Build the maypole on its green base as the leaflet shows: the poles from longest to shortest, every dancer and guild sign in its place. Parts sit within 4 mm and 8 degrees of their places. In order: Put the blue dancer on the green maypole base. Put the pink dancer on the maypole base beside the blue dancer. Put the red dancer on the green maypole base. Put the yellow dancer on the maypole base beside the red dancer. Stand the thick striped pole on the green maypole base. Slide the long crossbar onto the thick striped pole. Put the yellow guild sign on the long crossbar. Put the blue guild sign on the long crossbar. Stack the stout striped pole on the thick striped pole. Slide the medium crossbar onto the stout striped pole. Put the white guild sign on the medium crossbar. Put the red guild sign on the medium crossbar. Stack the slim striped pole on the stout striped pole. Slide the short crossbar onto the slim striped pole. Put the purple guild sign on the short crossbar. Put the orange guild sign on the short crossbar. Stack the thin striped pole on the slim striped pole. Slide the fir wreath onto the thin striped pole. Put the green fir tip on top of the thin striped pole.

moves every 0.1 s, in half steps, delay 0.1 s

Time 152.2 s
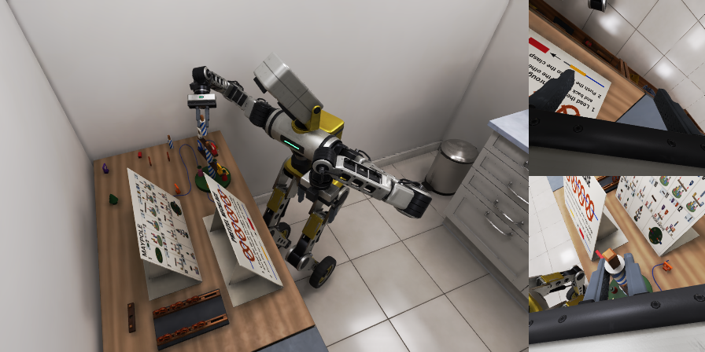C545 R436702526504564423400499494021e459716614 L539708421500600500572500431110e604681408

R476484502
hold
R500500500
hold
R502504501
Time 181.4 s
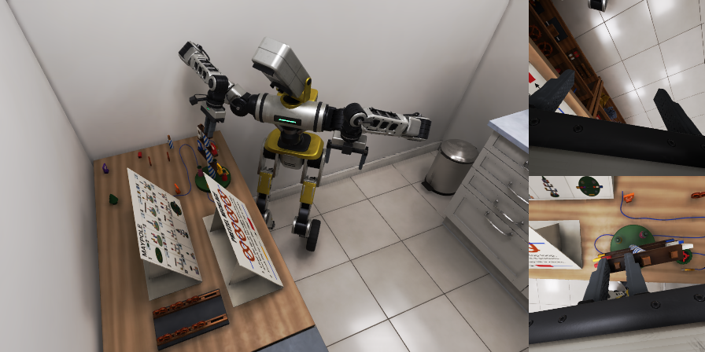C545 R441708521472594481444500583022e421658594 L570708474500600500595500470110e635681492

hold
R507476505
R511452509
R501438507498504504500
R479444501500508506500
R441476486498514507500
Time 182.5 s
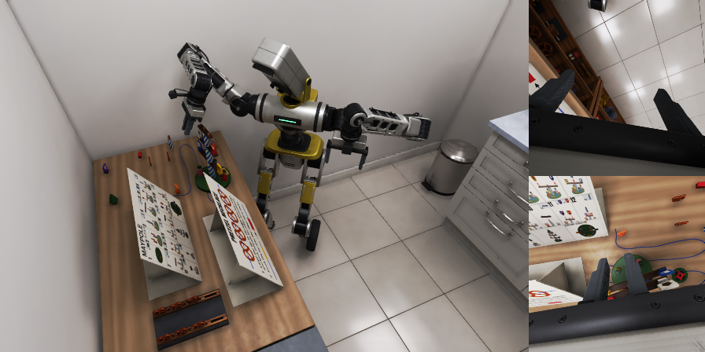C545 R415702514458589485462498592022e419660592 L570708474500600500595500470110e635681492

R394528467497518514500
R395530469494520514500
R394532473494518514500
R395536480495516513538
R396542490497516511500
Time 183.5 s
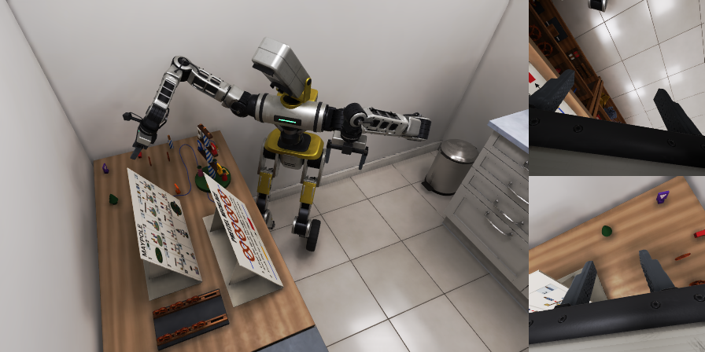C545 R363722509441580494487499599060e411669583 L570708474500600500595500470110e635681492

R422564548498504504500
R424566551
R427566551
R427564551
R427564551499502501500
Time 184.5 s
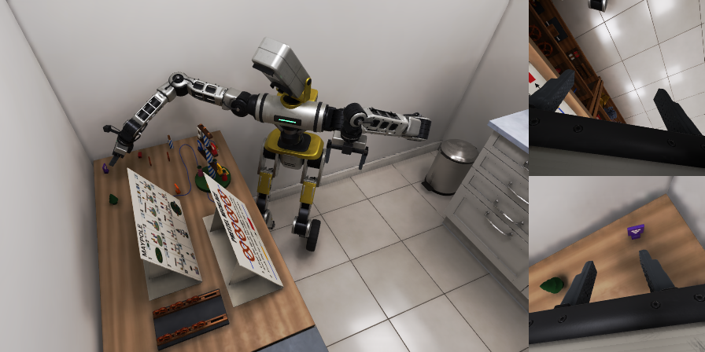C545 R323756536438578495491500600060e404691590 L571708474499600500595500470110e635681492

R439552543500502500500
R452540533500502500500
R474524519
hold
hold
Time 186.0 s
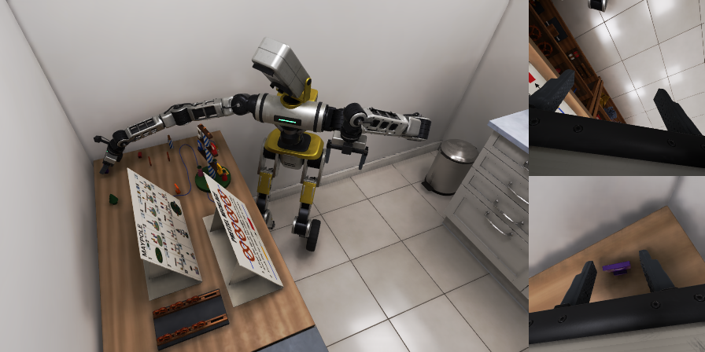C545 R303776543437578494491500600060e402723577 L570708474500600500595500470110e635681492

hold
R500500500500500500460
R500500500500500500460
R500500500500500500460
R500500500500500500490
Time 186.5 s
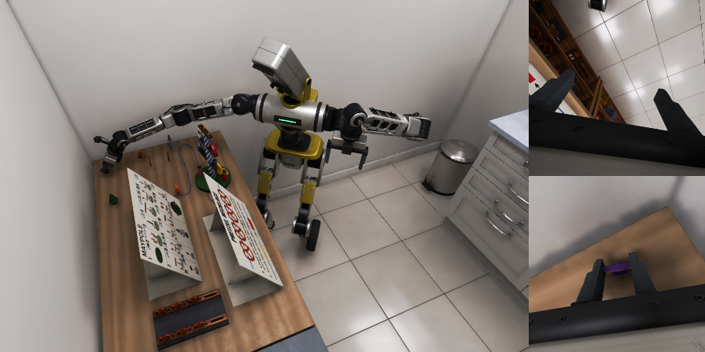C545 R303776543437578494491500600033e402724576 L571708474500600500595500470110e635681492

R500500500500500500490
R500500500500500500490
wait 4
R500474500
R501446499
R513422496500498500500
R530418489500494500500
R556430473500490500500
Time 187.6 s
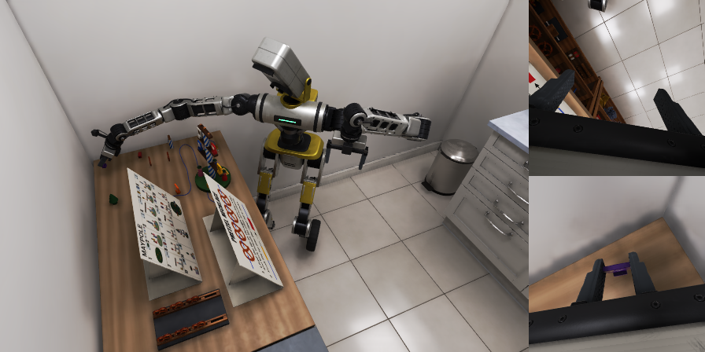C545 R305764542437577494490500599033e402718580 L570708474500600500595500470110e635681492

R582452460500486500500e509364549
R599470457500486497500e519362529
R603472462499486496500e523394522
R602472460500484497500e526420519
R601468459499484499500e526434517
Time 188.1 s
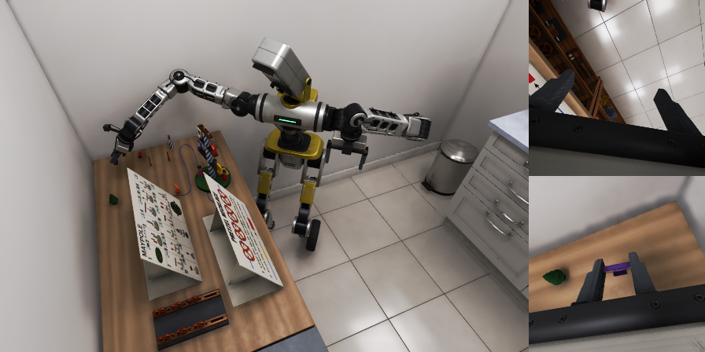C545 R328753532438577486478499598033e405688591 L571708474500600500595500470110e635681492

R601466459499486499500
R601464456499486499500
R599466457499484499500
R599466457500484500500
R599464457500484500500
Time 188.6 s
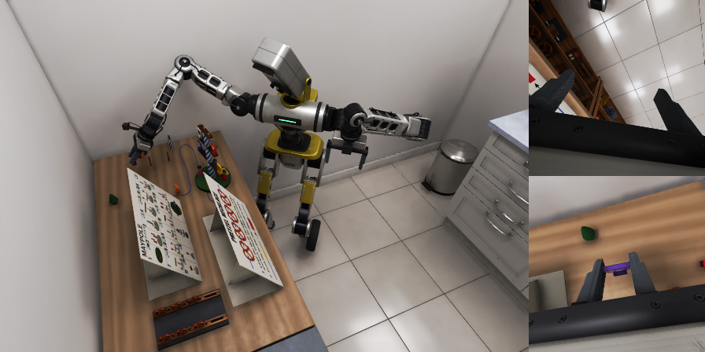C545 R354744522441577478465500594033e411674595 L570708474500600500595500470110e635681492

R600464455500484500500
R601466456500484497500e509482498
R599466457500486497500e506482492
R599464457500486500500e502486487
R599464457500484500500e501490483
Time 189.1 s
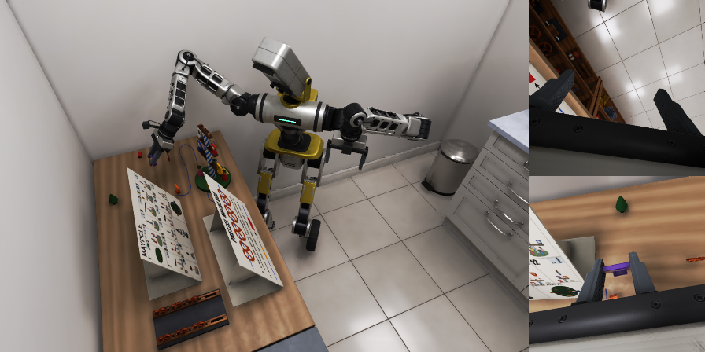C545 R381734511444578470453500588033e415668596 L571708474500600500595500470110e635681492

R599466457499484499500e500486476
R599466457499484499500e501480466
R599466457500484500500e507468458
R599466457500484500500e518458451
R601466456499486499500e526450449
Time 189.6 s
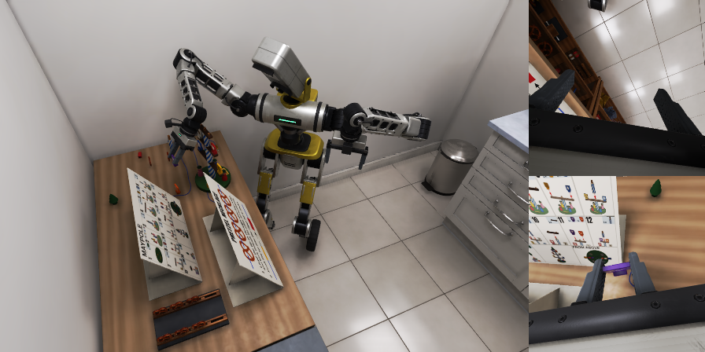C545 R408725500449577463441499580033e415663588 L570708474500600500595500470110e635681492

R601466456499486499500e531450445
R599464457499484499500e521466443
R599464457500484497500e508484441
R601466456500484497500e506494432
R601466456499484499500e509496427
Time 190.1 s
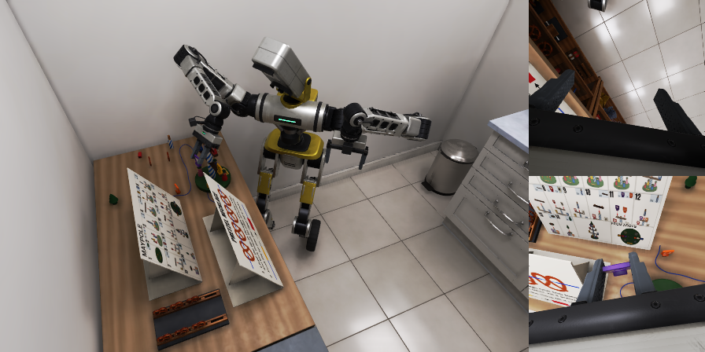C545 R434716489454578457430499572033e421652573 L570708474500600500595500470110e635681492

R601464456499484499500e513496423
R598464459499484499500e516498420
R585468462499488499500e517504427
R568476470499490499500e514508438
R539486483e507508463
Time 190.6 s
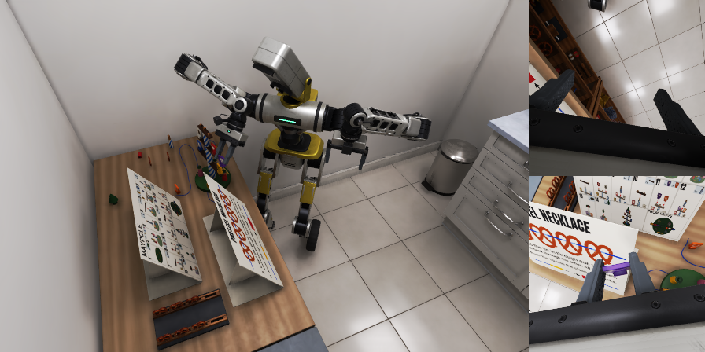C545 R459707479460578451422500562033e425651553 L571708474500600500595500470110e635681492

R513494493
hold
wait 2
B500500505
B500500515
B500500528
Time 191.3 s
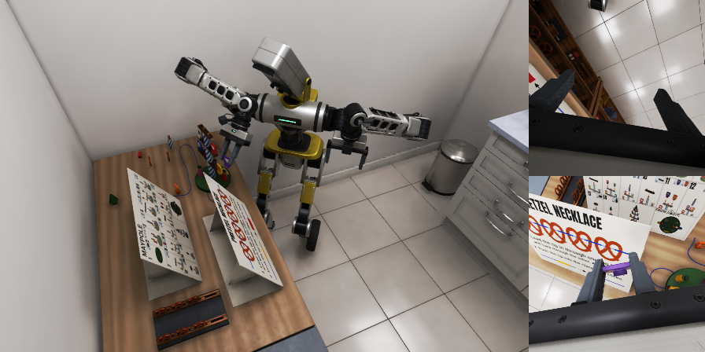C545 R463706477462577450421500561033e427652547 L571708475500600500596500471110e635681492

R501500499 B500500539
R503500497 L503500500 B500500550
R502500499500498500500 B500500559
B500500566
R500500500 B500500571
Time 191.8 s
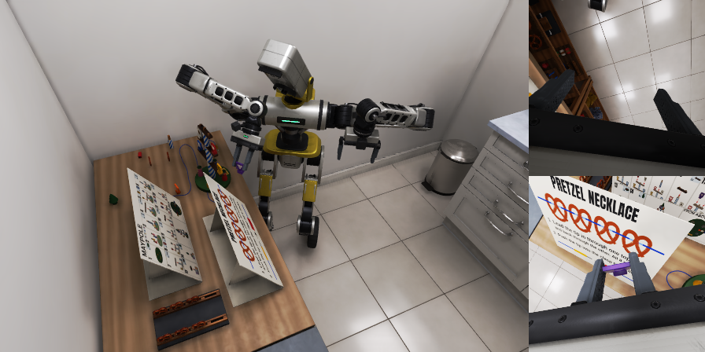C545 R478706467470578444412500547033e431652531 L585708482500600500599500486110e645681510

R502500499 B500500576
L501500502 B500500579
B500500579
B500500577
B500500574
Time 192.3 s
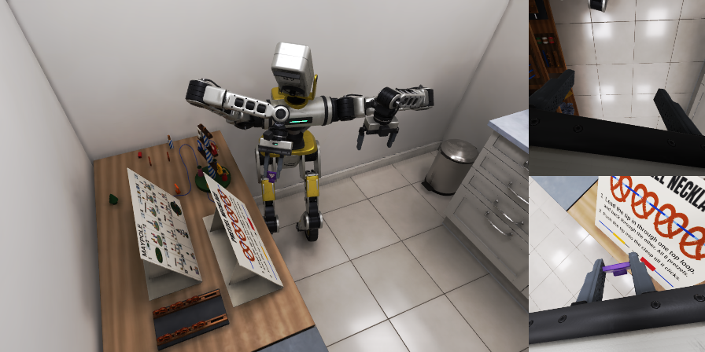C545 R510706456489578438402500518033e448652500 L608708503500600500599500517110e658681551

B500500569
B500500562
B500500553
R498500500 L500500498 B500500543
B500500533
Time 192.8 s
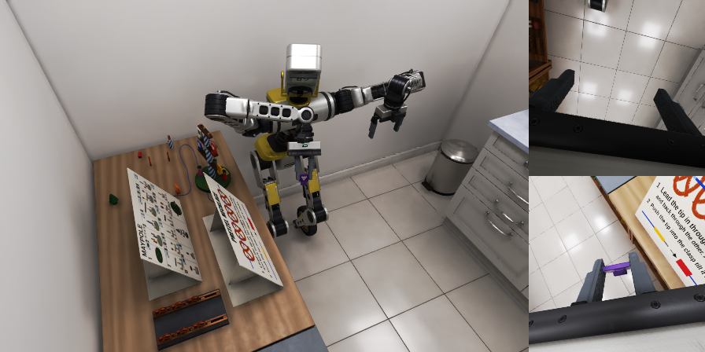C545 R534706454503577437400500496033e462652485 L620708521500600499593500538110e658681575

R498500500 L498500498 B500500521
B501500509
R498500500 L498500498 B507500502
B520500500
B535500500
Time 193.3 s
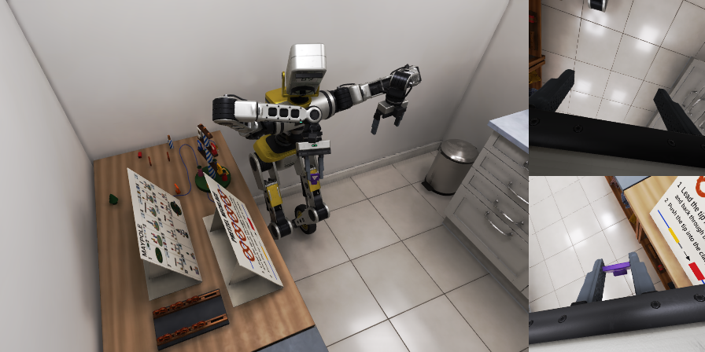C545 R542706454507577437401500489033e467652480 L622708526500600499590500544110e657681583

B548500500
B556500500
B559500501
B557500501
B552500500
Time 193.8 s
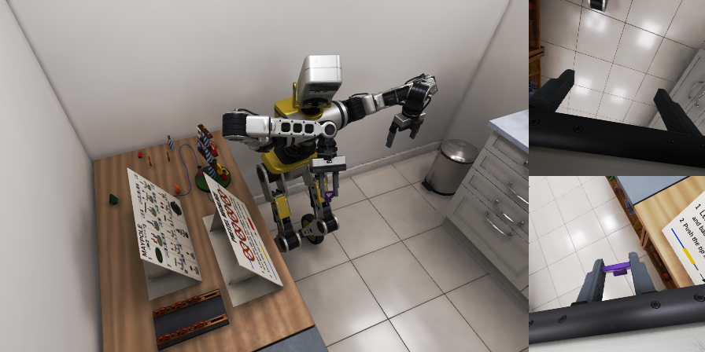C545 R555706428507578437401500489033e481652452 L635708500500600500590500544110e671681555

B542500500
B528500500
B513500500
B502500497
B498500491
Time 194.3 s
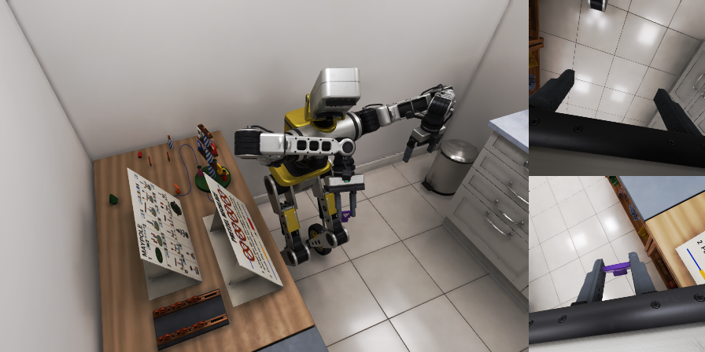C545 R562706413507578437401500489033e487652440 L642708485500600500590500544110e677681542

B499500483
B500500474
R498500498 B501500466
R498500500500502500500 B501500459
R498500500 B501500453
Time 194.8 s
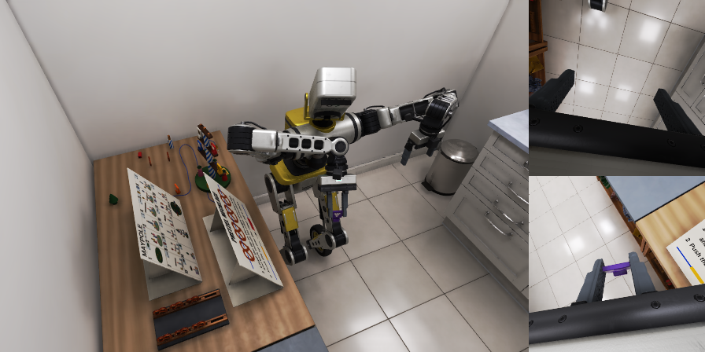C545 R551706413502577437400500498033e478652448 L638708478500600500593500536110e678681529

L500500498 B500500446
B500500440
R498500500 B500500434
B500500429
B500500425
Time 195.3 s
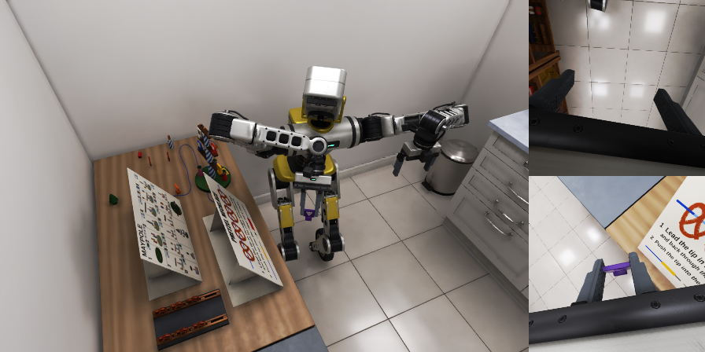C545 R530706415489577438402500518033e466652461 L627708462500600500598500517110e677681507

B500500422
B500500419
B500500417
B500500416
B500500415
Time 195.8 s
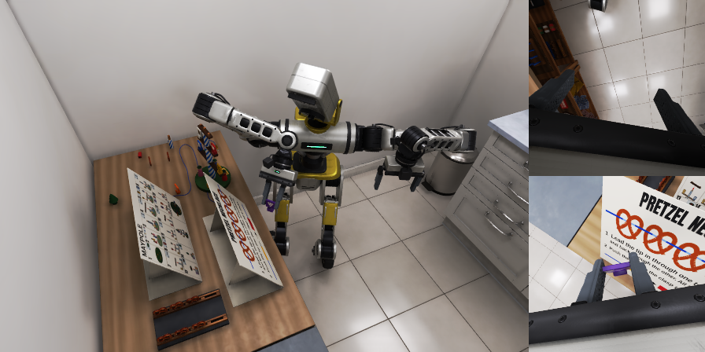C545 R499706426471577444411500546033e451652489 L606708442500600500599500488110e666681471

B500500416
B500500417
B500500419
B500500421
B500500424
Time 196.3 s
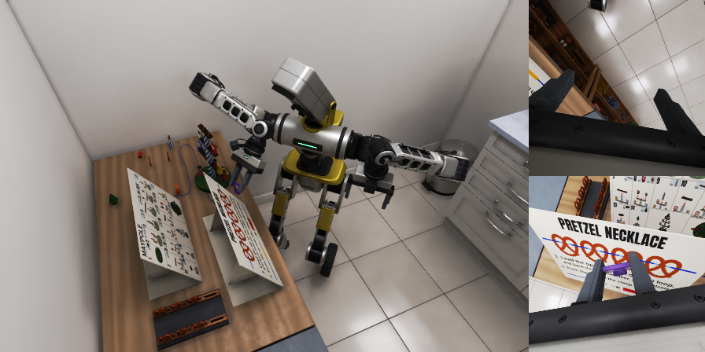C545 R471706447455577455429500571033e445652522 L578708429500600500591500458110e644681438

B500500429
B500500434
B500500439
B500500444
B500500451
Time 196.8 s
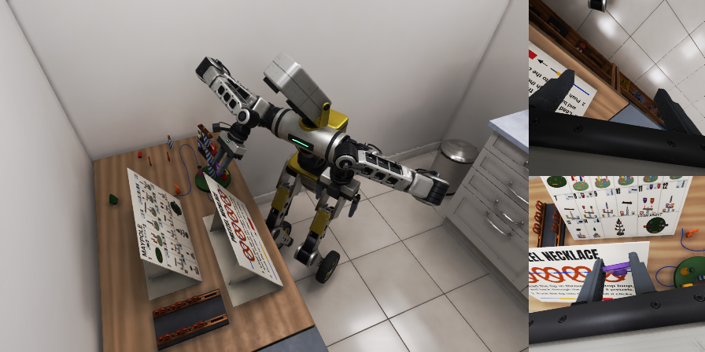C545 R453706472445577469452500588033e448652553 L550708426500600500576500435110e614681415

B500500458
B500500466
R501500498 B500500474
B500500481
B500500489
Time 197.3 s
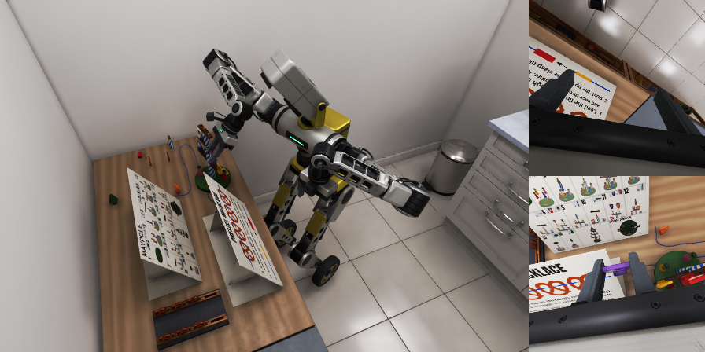C545 R446706485441577477464500593033e453652565 L537708427500600500566500425110e601681408

R501500498 L502500501
hold
hold
hold
R500494521500496500500
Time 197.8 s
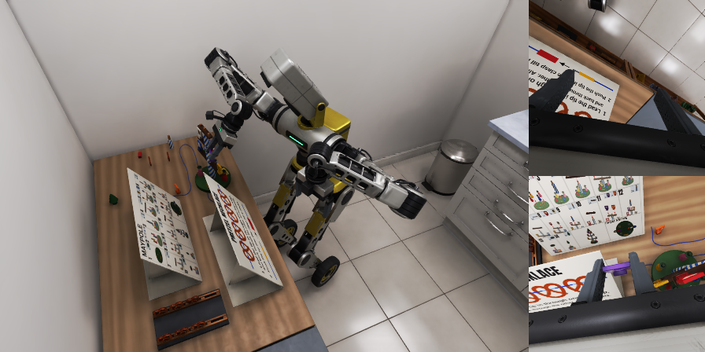C545 R446706486441577478465500594033e453652565 L536708427500600500565500424110e600681408

R502486544500492500500
R502478567500488500500
R501474579500486500500
R501474585500484500500
R503472586502484499500e499566601
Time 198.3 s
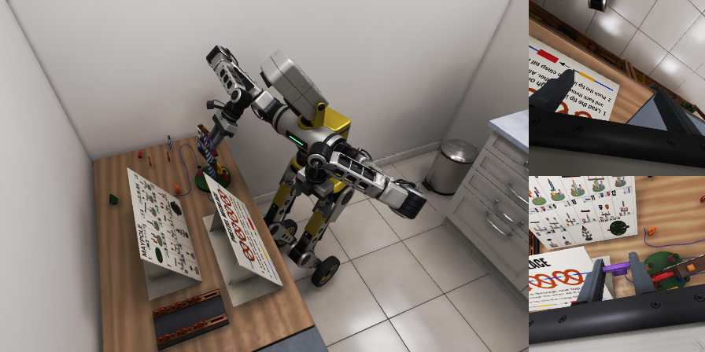C545 R446701501443577471456501590033e453660588 L536708427500600500565500424110e600681408

R503472586502484499500e501576587
R502474584502486501500
R501480571500488500500
R502484552501490498500
R501492527
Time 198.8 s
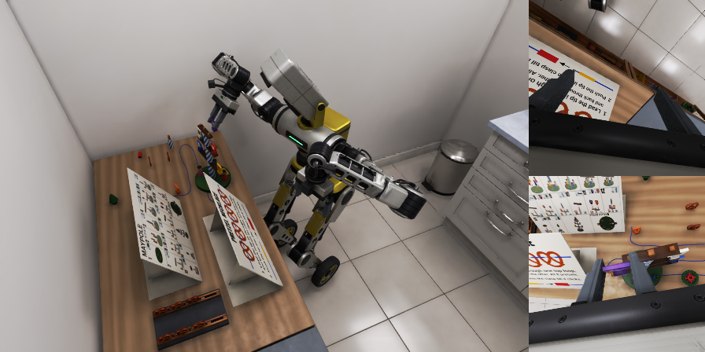C545 R447695521447577464445501583033e454677604 L536708427500600500565500424110e600681408

R500496508
hold
hold
R482506489
R465514478
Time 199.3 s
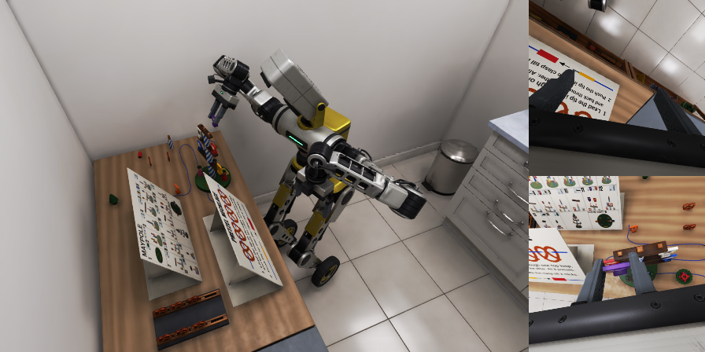C545 R447694524449578464443501582033e454680607 L536708427500600500565500424110e600681408

R465522478
R477526485499500502500
R489522493
R497514497501500502500
R501510498503500503500
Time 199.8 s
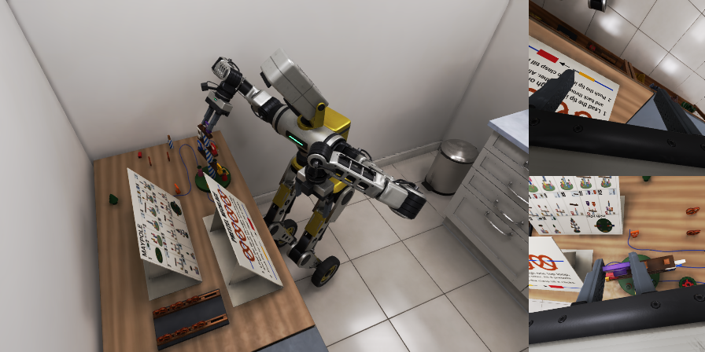C545 R440699520448578464443500582033e452681606 L536708427500600500565500424110e600681408

R501512498
R500512500504500501500
R499512502
hold
R500504500
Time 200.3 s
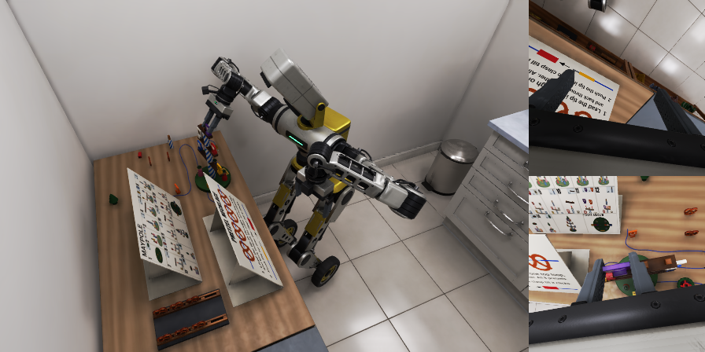C545 R440702520447578466443497582033e452681605 L536708427500600500565500424110e600681408

hold
R500500500
hold
R500500500500500500515
R500500500
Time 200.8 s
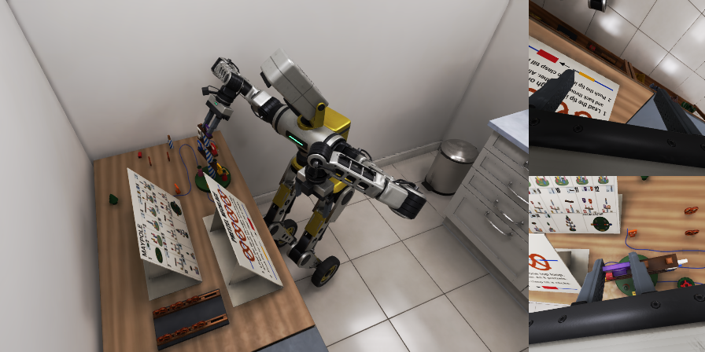C545 R440702520447578466443497582033e452681605 L536708427500600500565500424110e600681408

hold
hold
hold
hold
R514478508
R526456518500498500500
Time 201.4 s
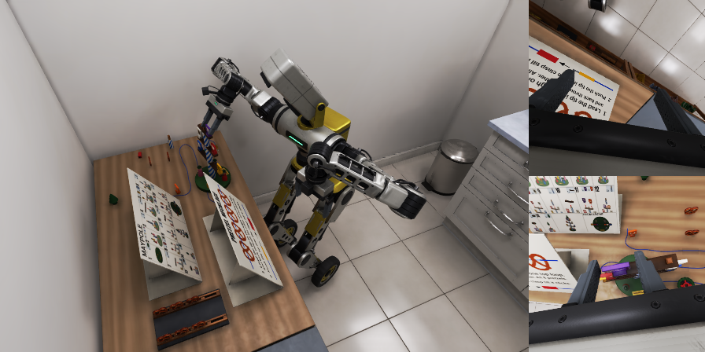C545 R441701520447578466443497582048e452681605 L536708427500600500565500424110e600681408

R521440520502492501500
R500440515504486499500
R461452498507476498500e493504496
R430470483507466498500
R417488479509462498500
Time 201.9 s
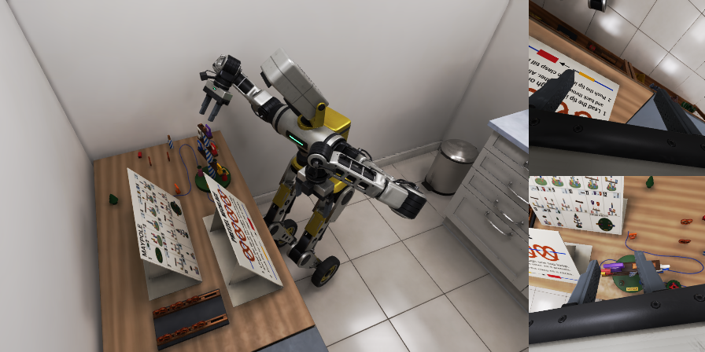C545 R439688522453579461432495573048e453679606 L536708427499600500565500424110e600681408

R420498480509462498484
R431516481509462498500
R438534483508462500500
R450554486508462500500
R460570489507462498500
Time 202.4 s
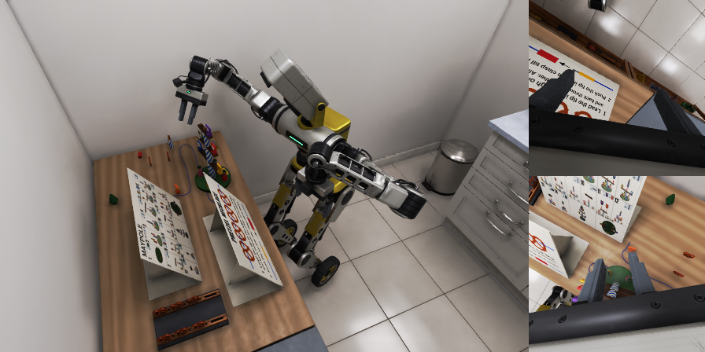C545 R419694517472584454409492541032e449683603 L536708427500600500565500424110e600681408

R467582491507462498500
R471590492509462498500
R473594493509462498500e487528494
R472594494509462498500
R472594494509462498500
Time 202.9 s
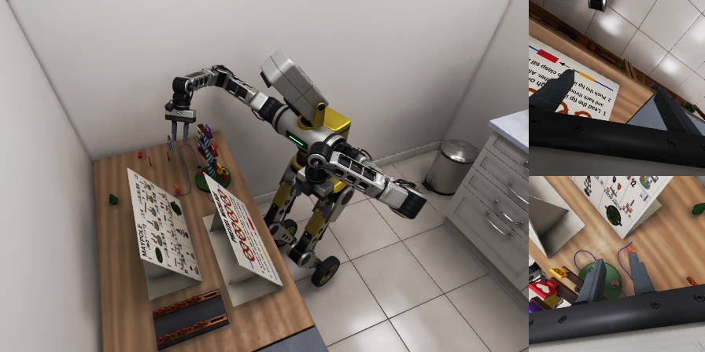C545 R411718515490588454400492506032e446690602 L536708427500600500565500424110e600681408

R472592494509462498500
R472594494509462498500
R472594494509462498500e480490466
R474592495507462498500e479478455
R472592496506462500500e477472442
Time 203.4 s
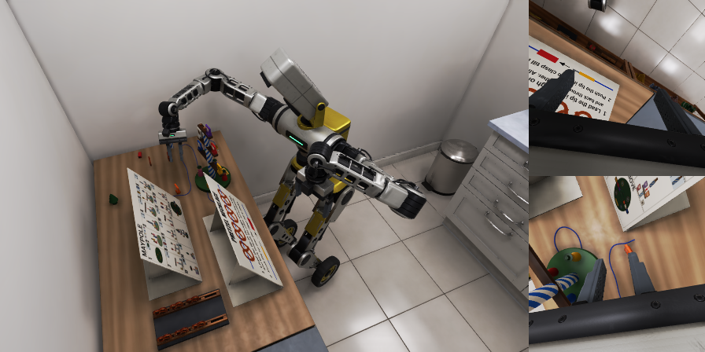C545 R404740513506591460403495474032e442689596 L536708427500600500565500424110e600681408

R470592496508462500500e472480428
R472590496509462498500e470492419
R476578497507468498500e475500425
R482560499506474500500e482504437
R490532499e491502464
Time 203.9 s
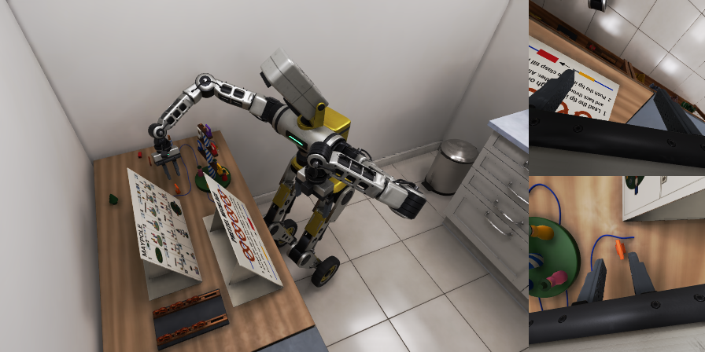C545 R397763513519594470417500445032e436686577 L536708427500600500565500424110e600681408

hold
R500500500499500502500
R500500500
R501502498
R504518493e497500487
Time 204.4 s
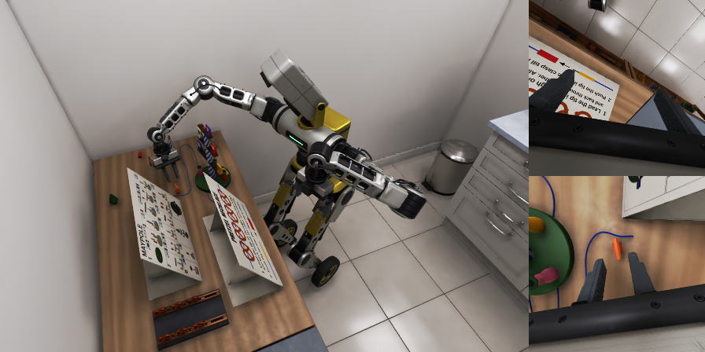C545 R396766512520594472419500442032e434686573 L536708427500600500565500424110e600681408

R508534488500502500500e496502478
R509546484e494510478
R511548484e493514479
R510540488e496506478
R506528493e498500479
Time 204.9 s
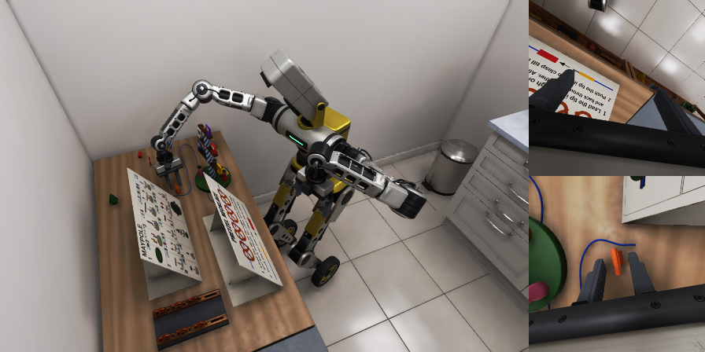C545 R399776509520594472418500442032e433688568 L536708427500600500565500424110e600681408

R501514496e500498485
R500504500
hold
R500500500500500500468
hold
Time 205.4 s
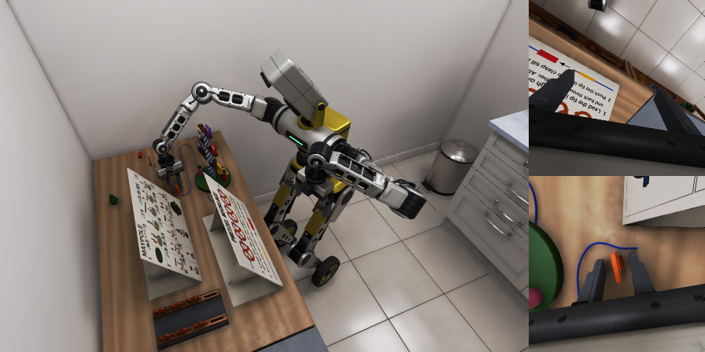C545 R399778508519594472418500442017e433688565 L536708427500600500565500424110e600681408

R500500500
hold
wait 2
R500476500
R500450500
R503424503
